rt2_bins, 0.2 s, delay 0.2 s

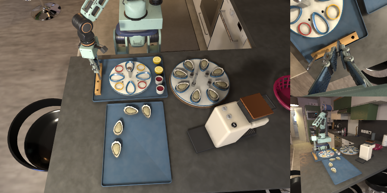R 447 -219 143, 1 0 -100, 98 -20 1, 11. Base. Camera 1168 11 973, -54 2 -84, 5 100 -1

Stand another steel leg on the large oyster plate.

0 132 172 129 128 128 128 255 128 128 128
